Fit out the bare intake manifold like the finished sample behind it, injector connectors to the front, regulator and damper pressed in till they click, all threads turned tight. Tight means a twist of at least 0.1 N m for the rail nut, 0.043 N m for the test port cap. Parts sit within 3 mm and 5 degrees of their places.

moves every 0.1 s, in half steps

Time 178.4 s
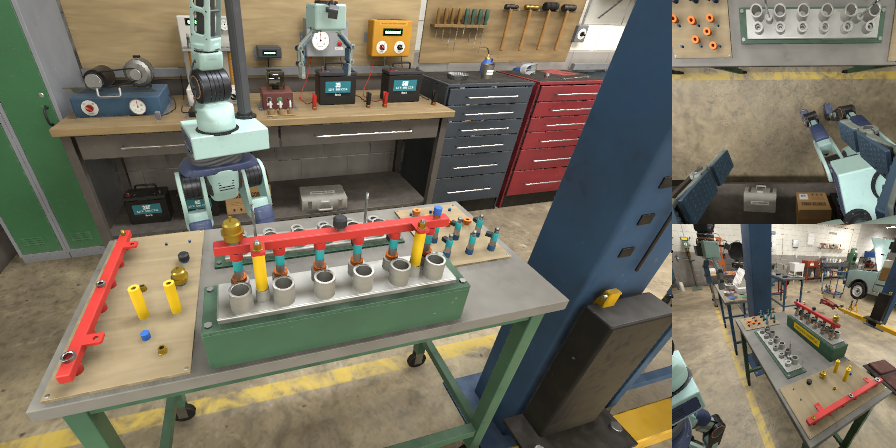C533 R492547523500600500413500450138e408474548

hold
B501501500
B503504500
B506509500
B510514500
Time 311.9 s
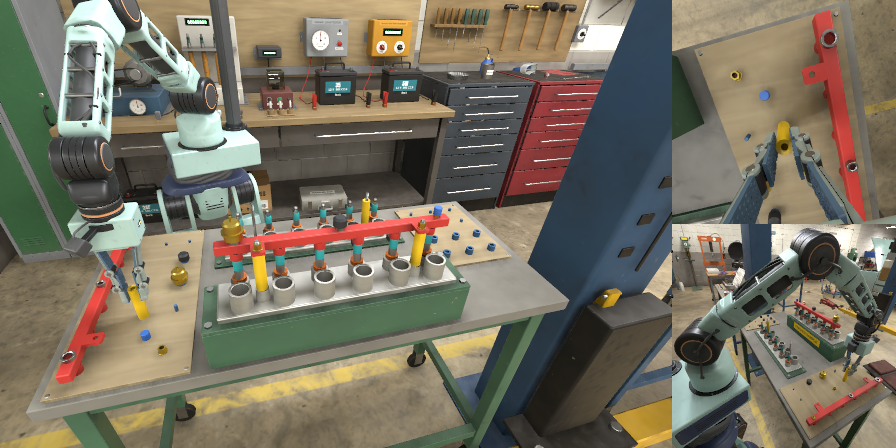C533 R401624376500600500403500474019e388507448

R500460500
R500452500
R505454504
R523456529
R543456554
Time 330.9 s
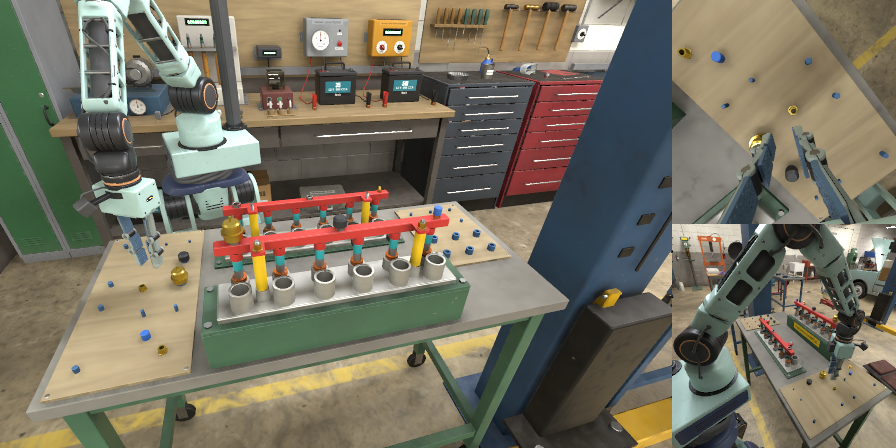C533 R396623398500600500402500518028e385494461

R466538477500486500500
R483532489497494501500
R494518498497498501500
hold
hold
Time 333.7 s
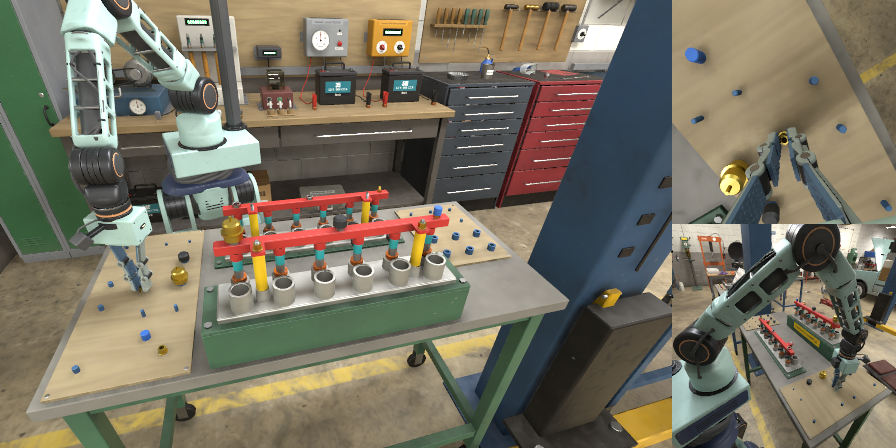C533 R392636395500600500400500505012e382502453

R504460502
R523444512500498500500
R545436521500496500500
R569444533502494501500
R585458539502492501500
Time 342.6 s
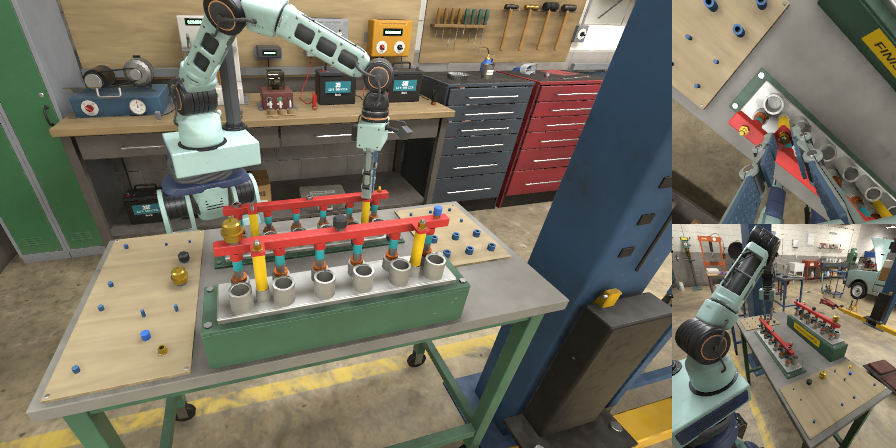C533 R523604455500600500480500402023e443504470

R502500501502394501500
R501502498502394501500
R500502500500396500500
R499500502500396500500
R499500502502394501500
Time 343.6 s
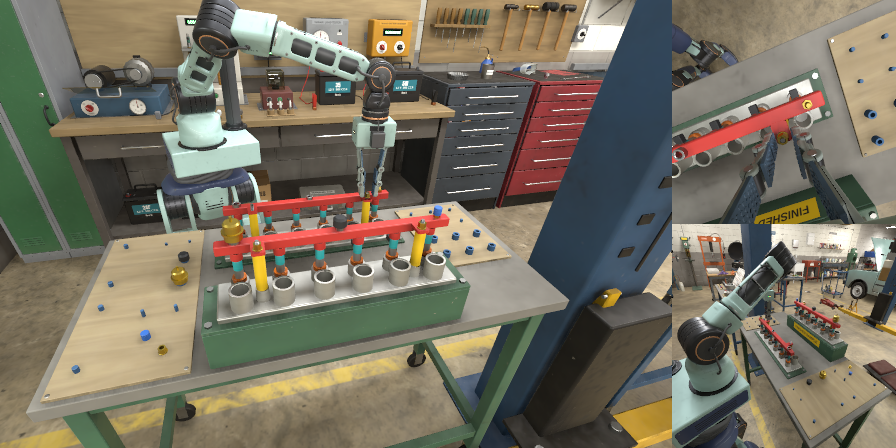C533 R523604455500600500597500525023e439515456

R500500500502394501500
R501500498500402500500
R500500500500438500500
R501502503
hold
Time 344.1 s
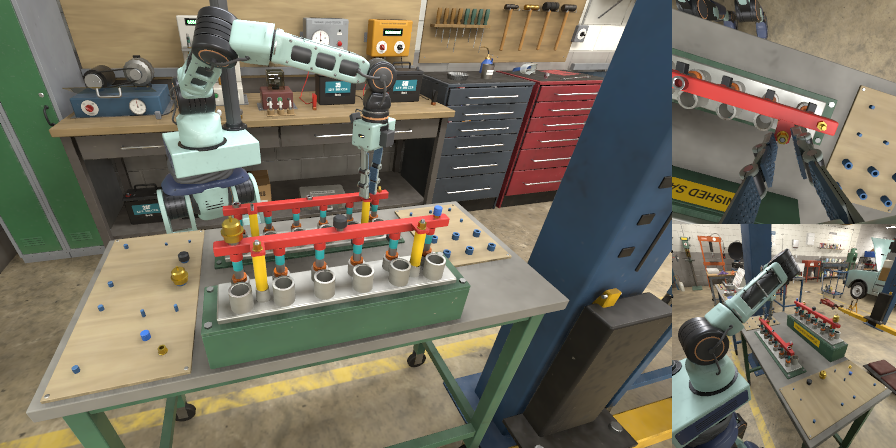C533 R523604455499600500568500573023e438520453

R500500500500500500484
hold
hold
hold
hold
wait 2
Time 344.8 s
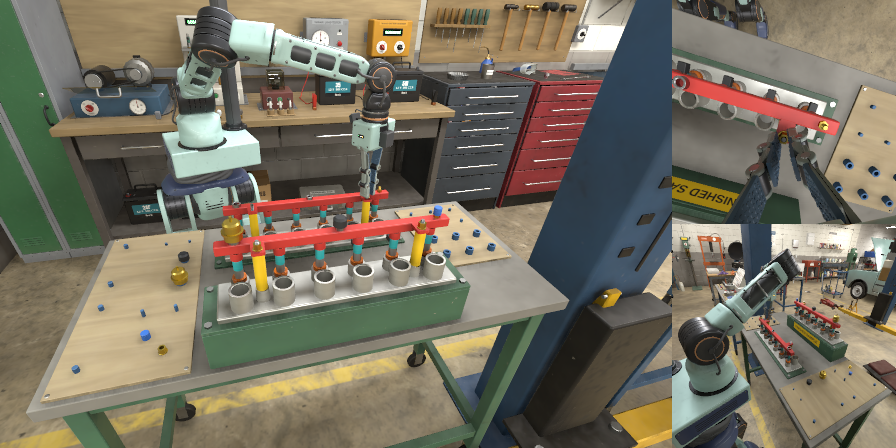C533 R523604454499600500568501573012e438519453

hold
R501500503501508498495
R501500503501544498500
R501500503500584500500e504484512
R503500503500602500500
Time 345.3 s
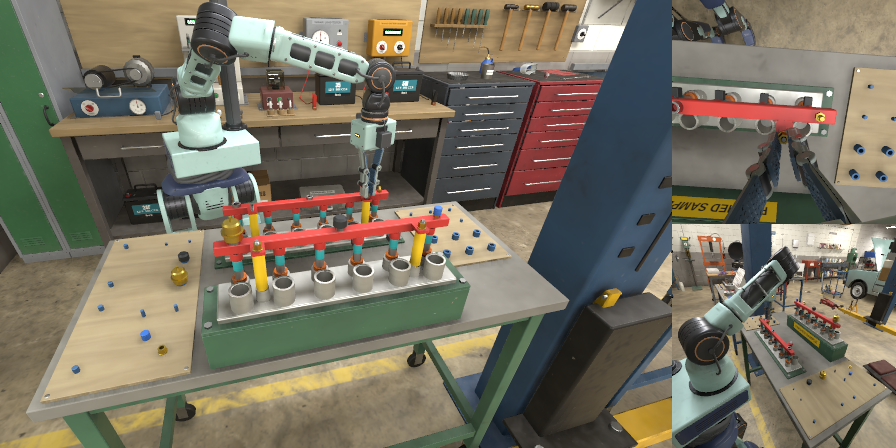C533 R523604454500600500588500548012e438517454

R503500503500608500500
R503500503498608499500
R503500503498606499500e504480521
R503500503500606500500
R504500502500608500500
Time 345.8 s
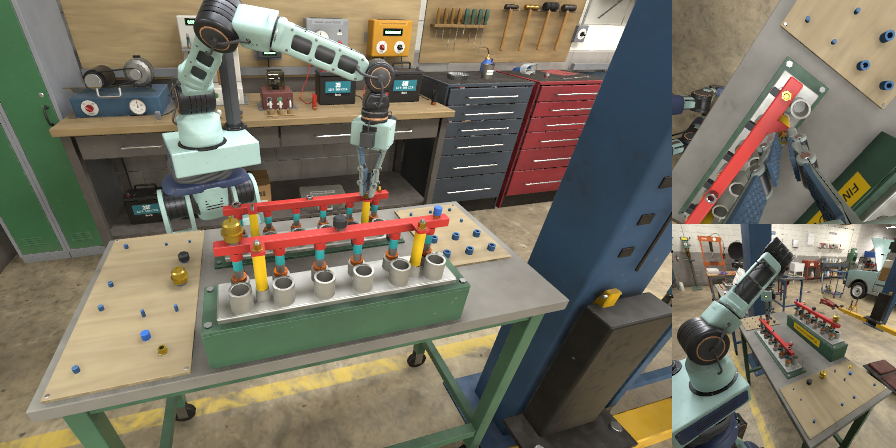C533 R523604454499600500587501451012e440512460

R504500502498608499500
R504500502498604499500
R504500502498606499500e506484522
R504500502498608499500
R504500500498606499500
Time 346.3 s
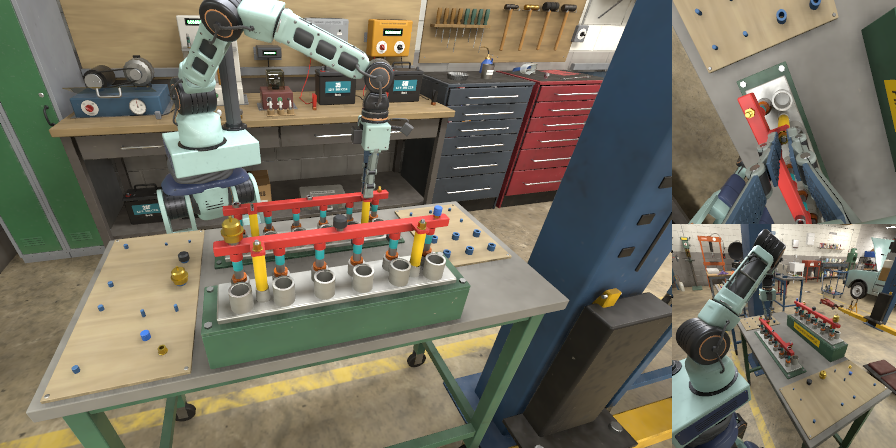C533 R523604455499600500504500400012e442507466

R504500500498606499500
R503500499498604499500
R503500499498606499500
R503500499496606498500
R503500499496606498500e508488523
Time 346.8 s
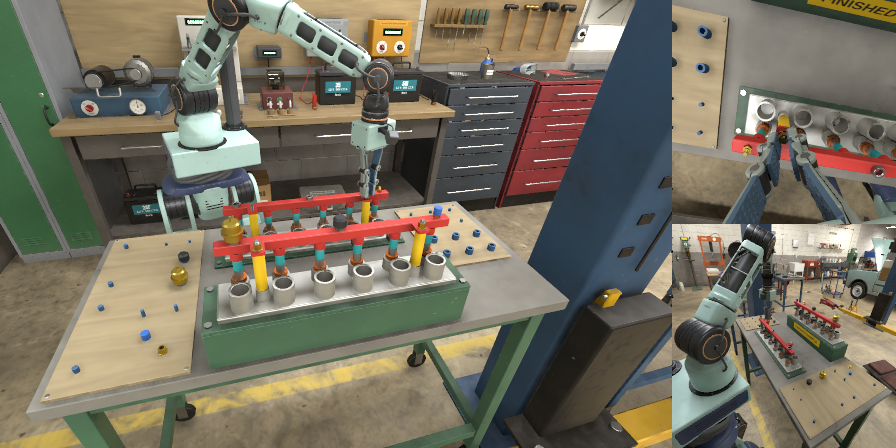C533 R523604455499600500418500443012e445503474

R503500499498606499500
R502500496498606499500
R502500496498604499500
R502500496498604499500
R502500496498604499500
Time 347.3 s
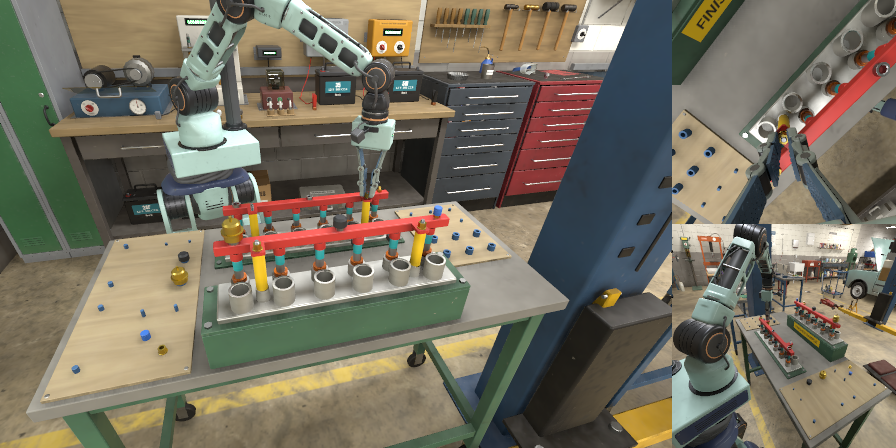C533 R523605455500600501408499539012e448500481

R501500498497606501500
R499498497497604501500e508496523
R499498497496596500500
R499498497498560499500
R499498497498522499500
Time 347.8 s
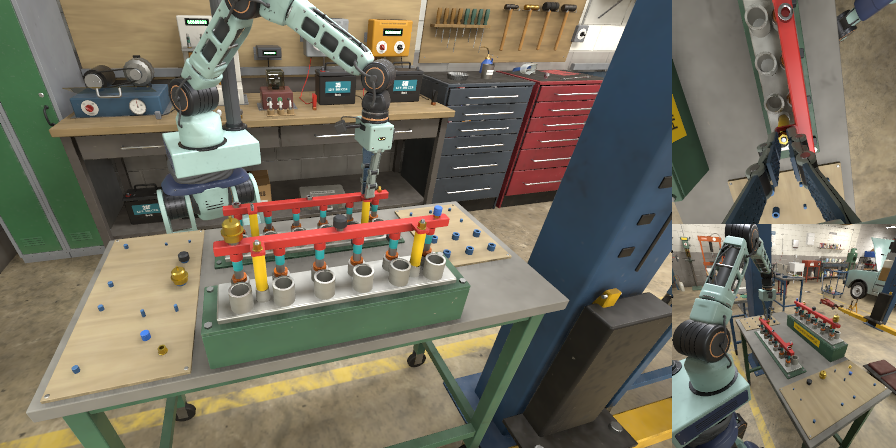C533 R523605455500600501469499595012e450499486

hold
hold
R499498497500454500511
R499498497500410500500
R499500497500396500500
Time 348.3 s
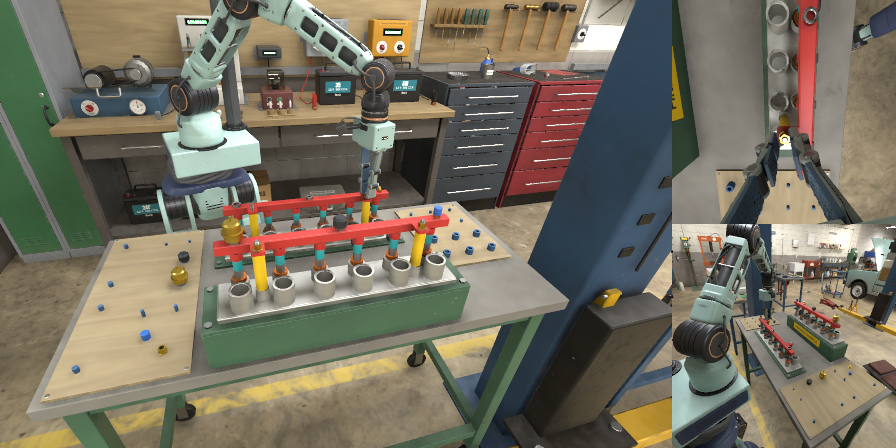C533 R523604454500600500442500581022e449499485

R501502503500392500500
R501502503499394502500e491508470
R499500502501394503500
R500500500502394501500
R502500501503396499500
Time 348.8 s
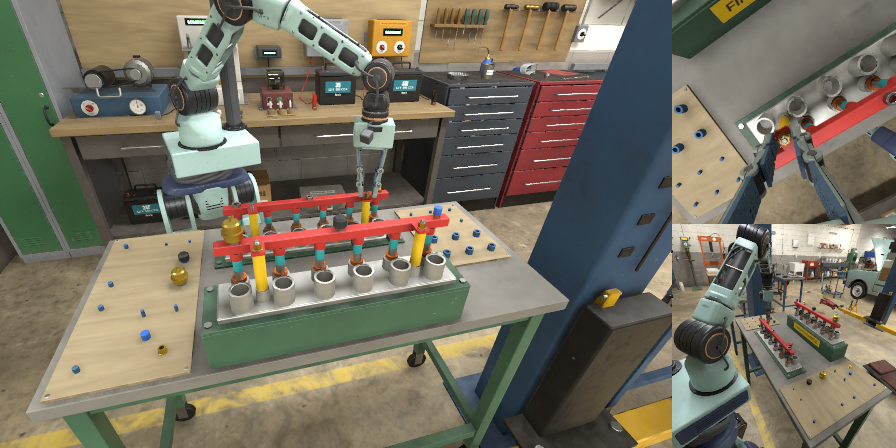C533 R523604455500600500400500493023e446501477

R500502500502396501500
R500502500500396500500
R500500500500394500500
R500500500502392501500e489516469
R500500500502396501500
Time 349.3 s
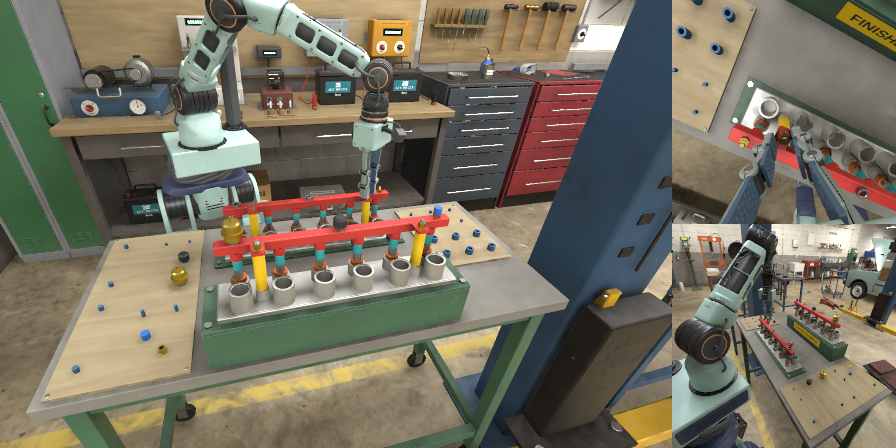C533 R523605455500600500453500412023e444504470

R500500500502396501500
R499500502500394500500
R502500501500396500500
R500500500502396501500e492522471
R500502500502394501500
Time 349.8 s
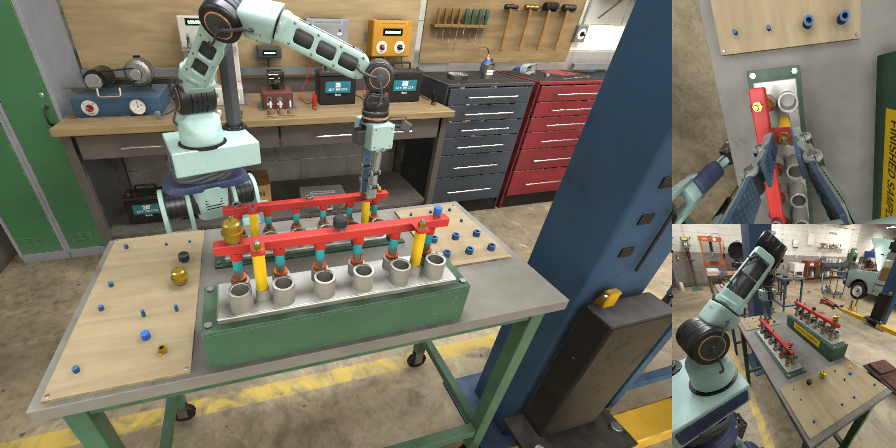C533 R523604455500600500549500413023e441509463

R500502500500394500500
R501500503500394500500
R501500503500394500500e494524474
R501500498500396500500
R500500500502394501500
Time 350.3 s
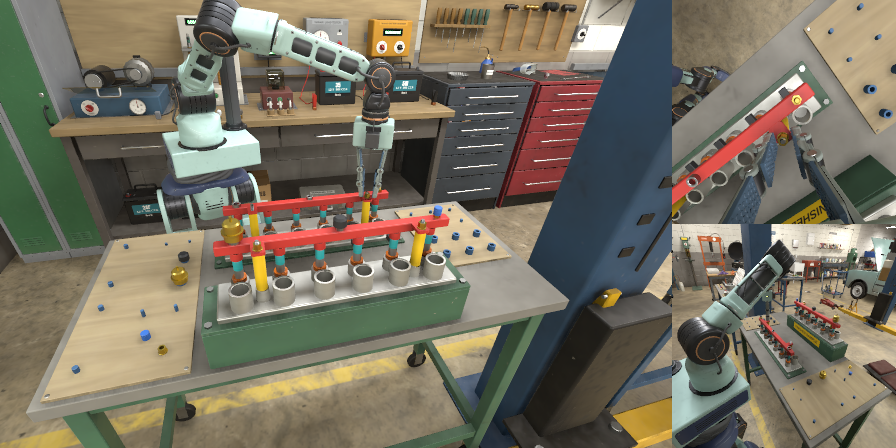C533 R523605454500600500600500495023e439514457

R499500502502396501500
R500500500500394500500e494526478
R500500500500402500500
R500500500500440500500
R502500501500478500500
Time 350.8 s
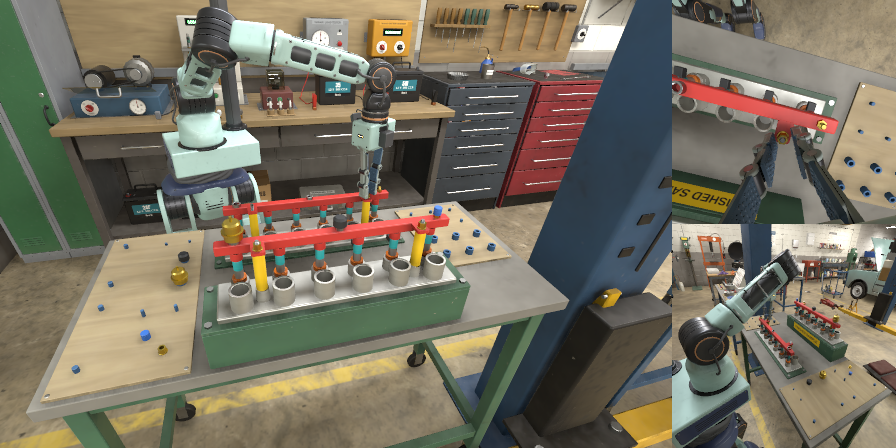C533 R523604455500600500571500570023e438520452

hold
R500502500500500500484
hold
hold
hold
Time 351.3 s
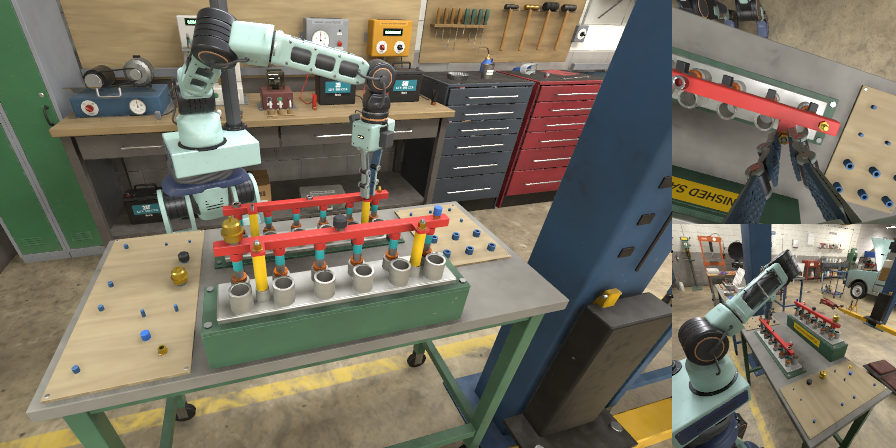C533 R523605454500600499568501573013e438520452

hold
hold
R503498503501508498495
R503498503501546498500
R501498503500584500500
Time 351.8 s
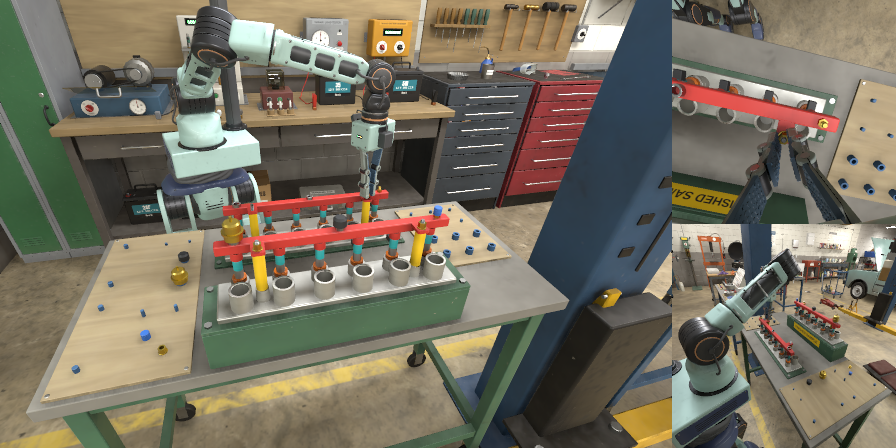C533 R523605454500600500578500562012e438519453

R503498503500602500500e504480517
R503498503500606500500
R503498503498608499500
R503498503498606499500
R503498503498608499500
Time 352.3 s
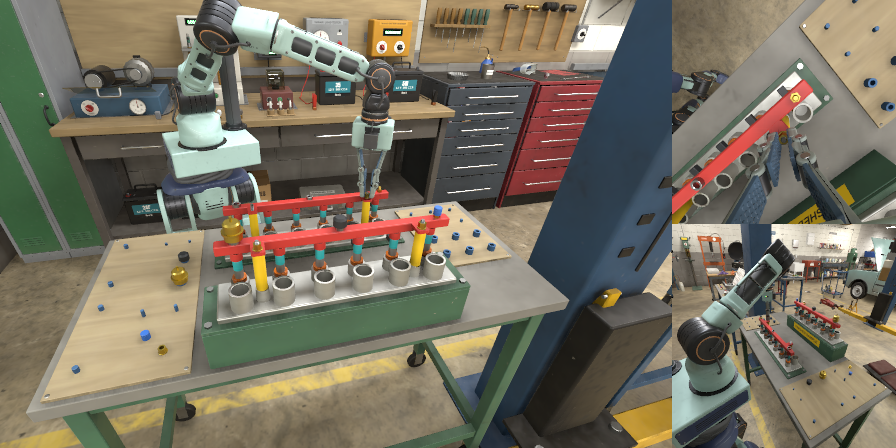C533 R523605454499600500598501479012e440513459

R504498502500608500500e504482521
R504498502498608499500
R504498502498608499500
R504498502498606499500
R504498502498606499500e506484522
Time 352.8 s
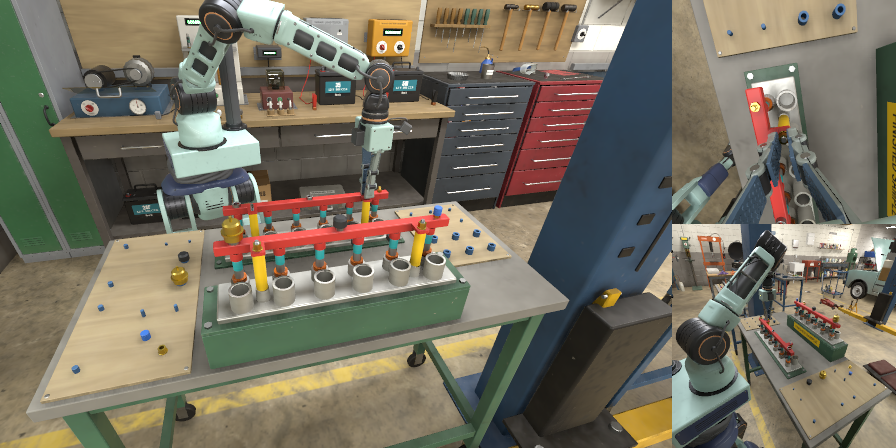C533 R523605454499600500535500406012e442507465

R504498502498608499500
R503498499499606497500
R503498499498606499500
R503498499498606499500
R503498499498606499500
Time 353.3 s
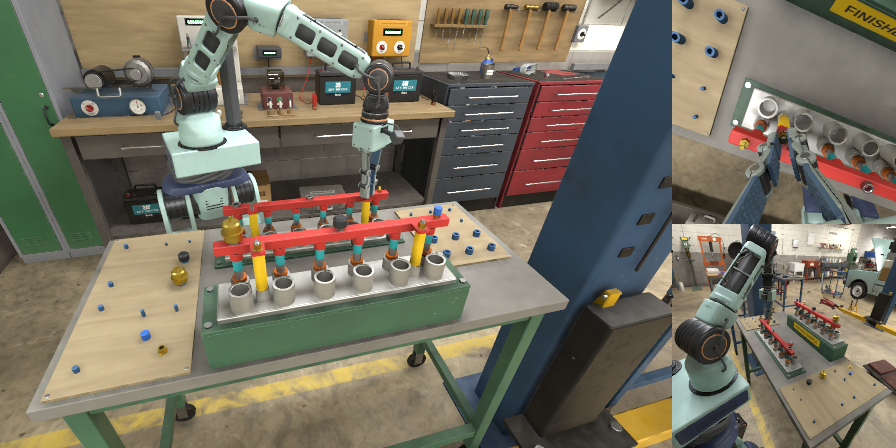C533 R523605455499600501431500428012e444503472

R503498499496604498500
R503498499496606500500e509490525
R501498498498606499500
R502498496498606499500
R502498496498604499500
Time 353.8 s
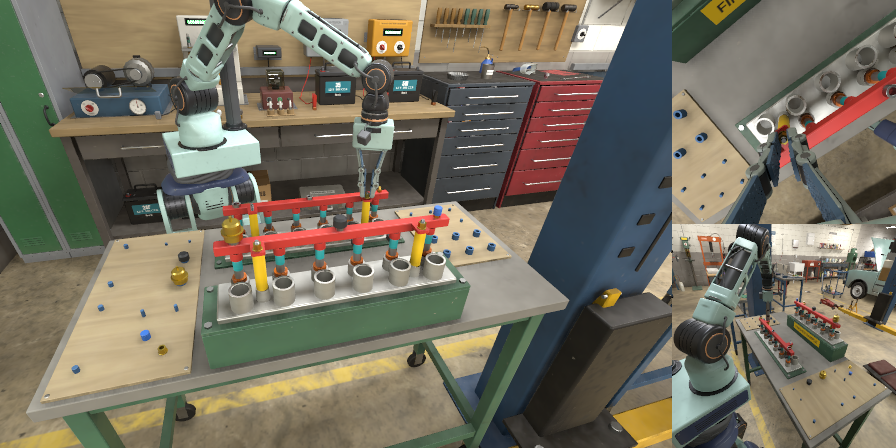C533 R523605455500600501402500519012e447501479

R502498496498606499500
R501498498497606501500
R499498497497606501500
R499498497498598499500e507496520
R499498497498562499500
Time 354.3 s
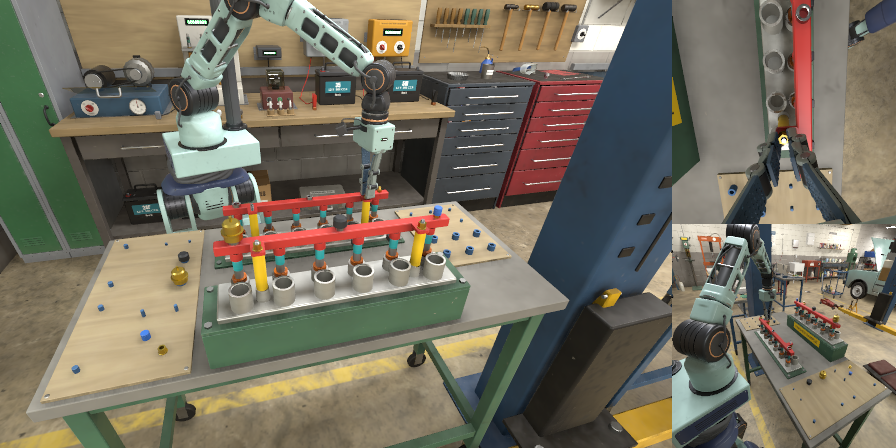C533 R523605455500600501454499589012e450500486

R499498497497522501500
hold
hold
R499498497500454500511
R499498497500410500500
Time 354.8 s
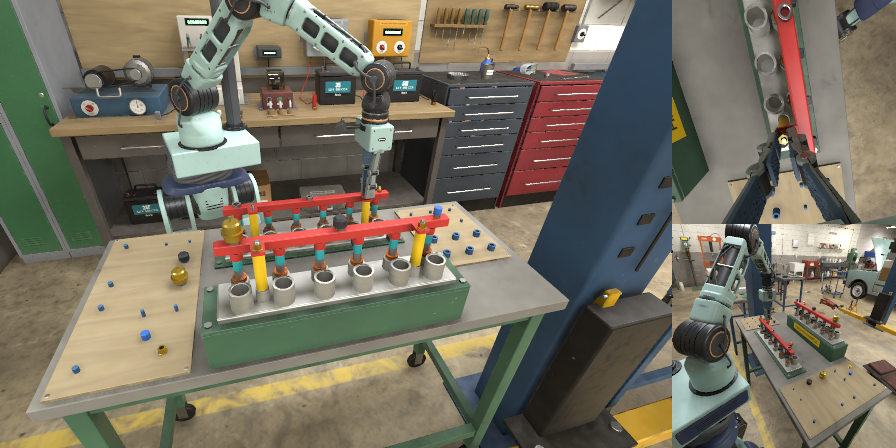C533 R523605455500600500459500591014e450500486

R499500497500394500500
R501502503502392501500
R501502503502392501500e489508469
R499500502500396500500
R500500500500396500500
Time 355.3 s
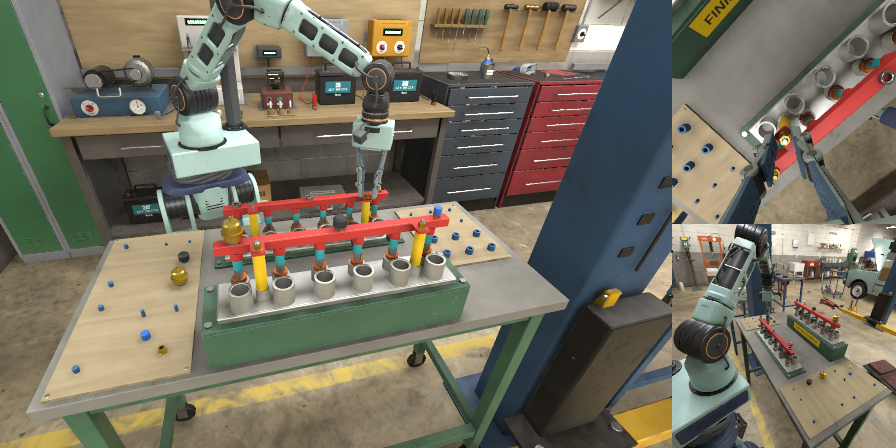C533 R523605454500600500401500513023e447501479

R500500500502396501500
R500502500502394501500
R500500500502396501500e489512469
R499500502500394500500
R500500500500394500500
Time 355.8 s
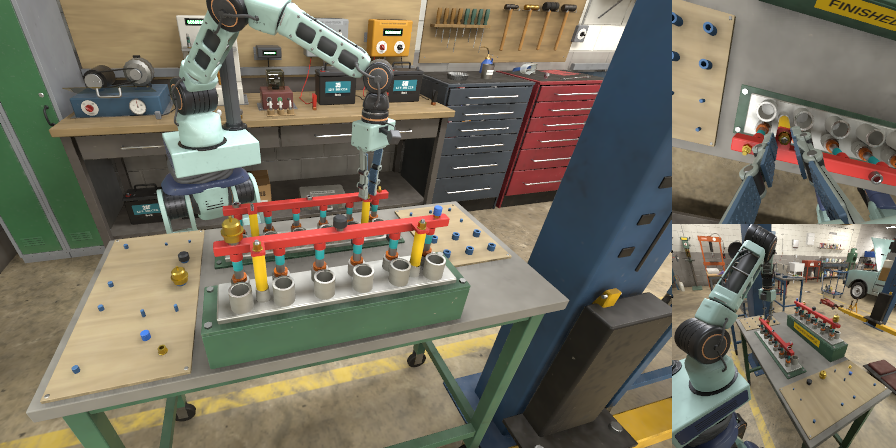C533 R523605454500600500436500423023e444503472

R502500501502394501500
R502500501502396501500
R500502500502396501500e491520470
R500500500500394500500
R500500500500396500500
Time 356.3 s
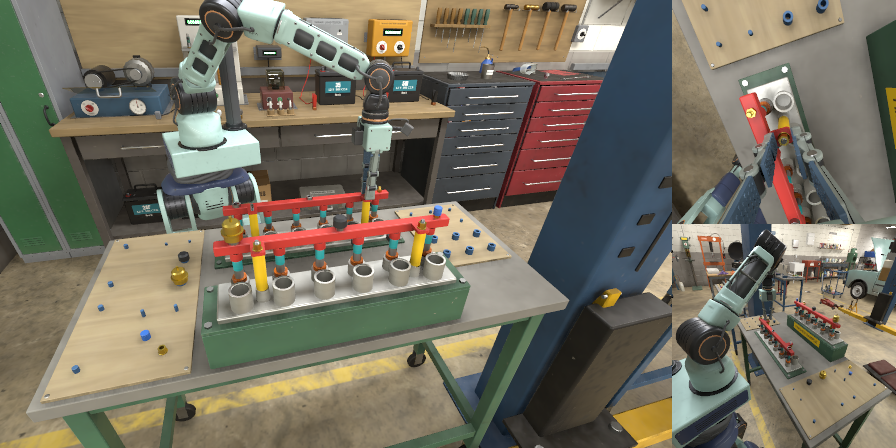C533 R523605454500600500521500402023e442508464

R499500502500394500500
R500502500502392501500e492524473
R500500500502396501500
R502500501500396500500
R500500500500394500500e495522476
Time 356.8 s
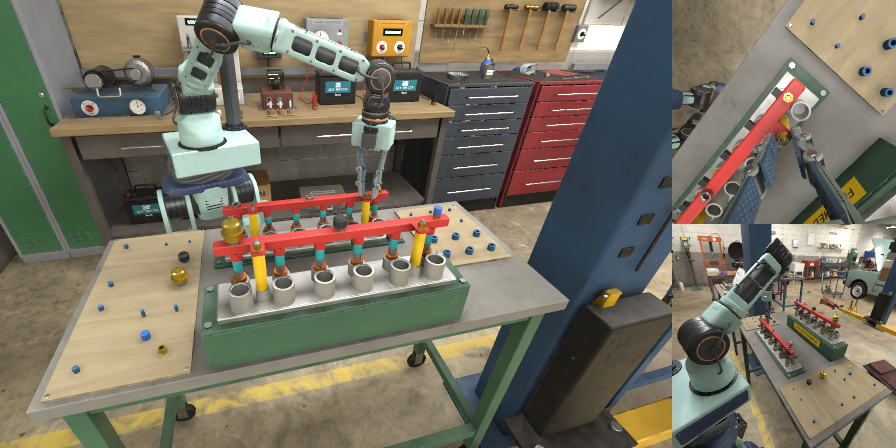C533 R523605455500600500597500475023e440513458

R500502500500396500500
R501500498500396500500
R499500502500392500500e496526479
R500500500502402501500
R500500500502442501500
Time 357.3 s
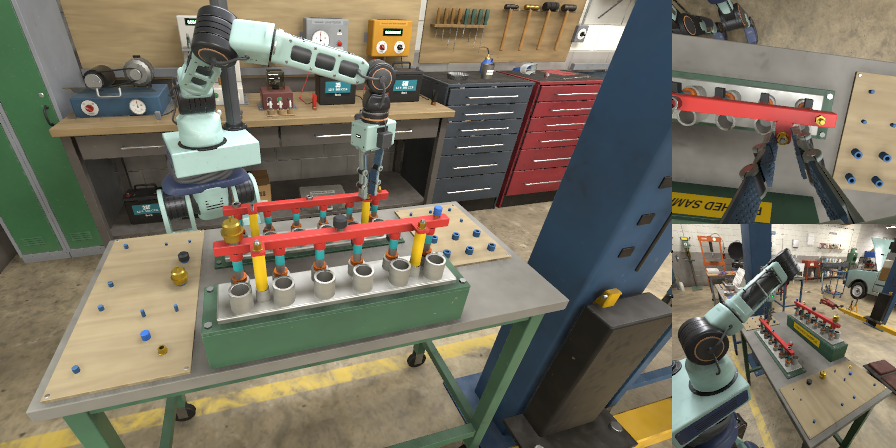C533 R523605454500600500575500566023e438520452

R502500501500478500500
hold
R500500500500502500484
hold
hold
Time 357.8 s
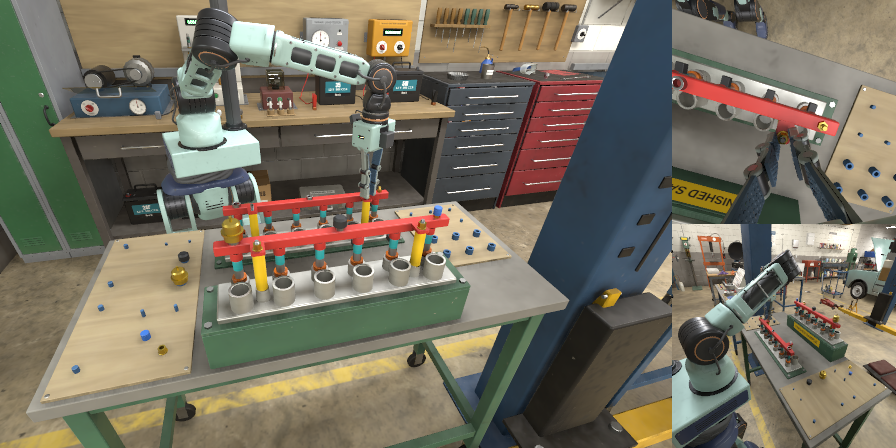C533 R523605454499600500568500573016e438520452

hold
R501500503
hold
R501500503500506500500
R501500503500544500500
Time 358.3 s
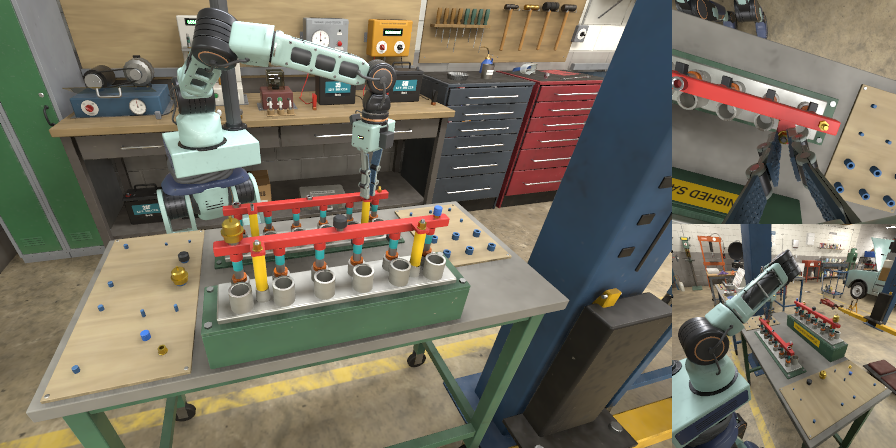C533 R523605454499600500569501573012e438520452

R501500503501584498500
R501500503498604499500e504480517
R503500503498606499500
R503500503500606500500
R503500503500606500500
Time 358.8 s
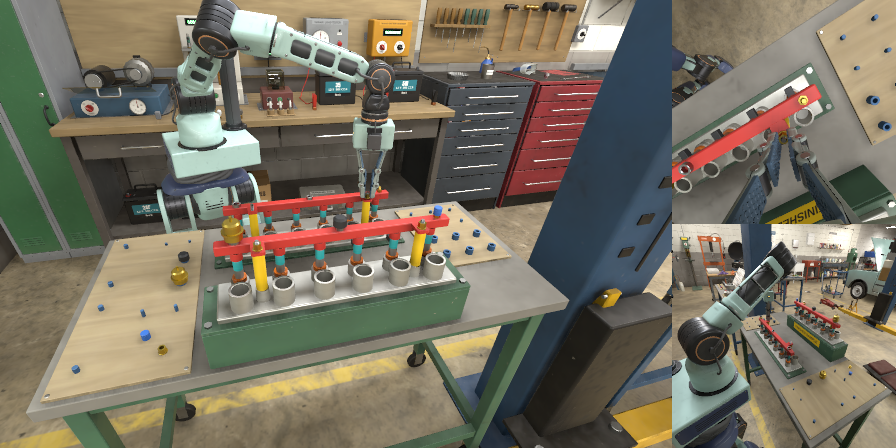C533 R523605454500600500599500488012e439514457

R503500503498606499500
R503500503498606499500e506482522
R504500502498606499500
R504500502501602498500
R504500502499604497500
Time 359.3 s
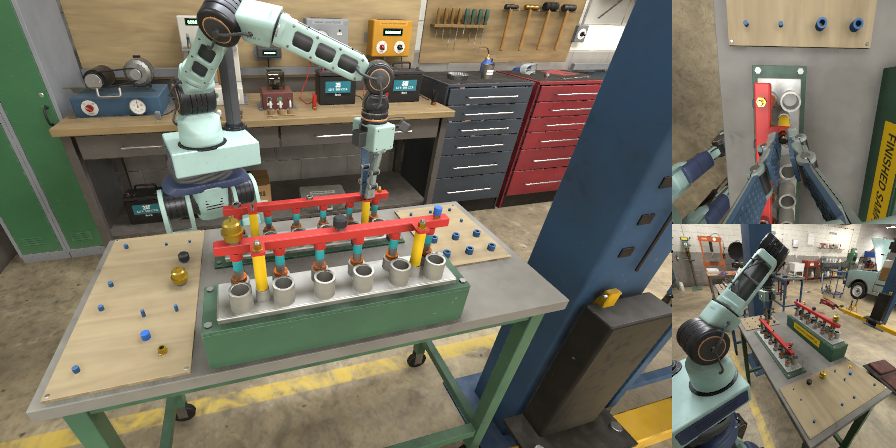C533 R523605454500600500543500410012e441509463

R504500502498604499500
R504500502498608499500
R504500500498604499500e509486521
R504500500498606499500
R503500499498606499500
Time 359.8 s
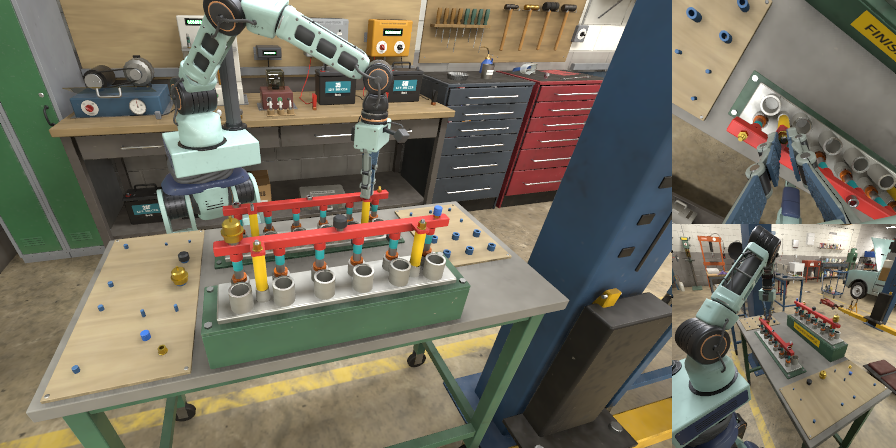C533 R523605455499600500448500415012e444504470

R503500499498606499500
R503500497498608499500
R503500497498606499500
R502500496498606499500e509492525
R502500496496606500500
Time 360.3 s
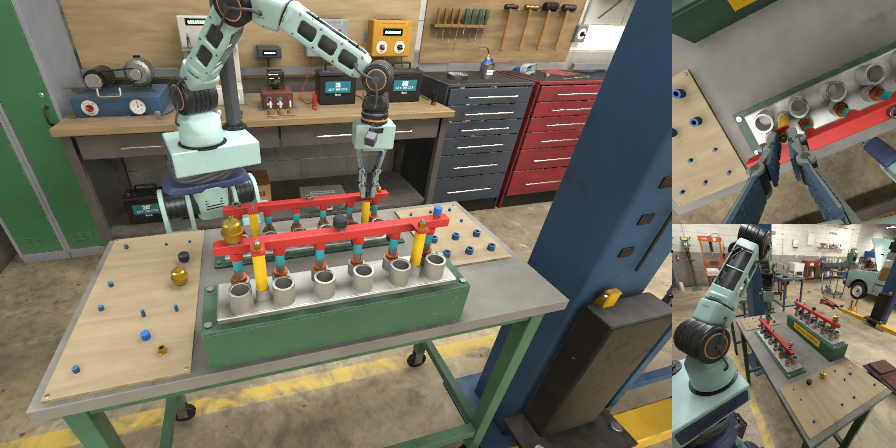C533 R523605455500600501400500500012e446501477

R502500496496604500500
R502500496498604499500
R500500496498604499500e509494521
R500500496497606501500
R499500497497600501500
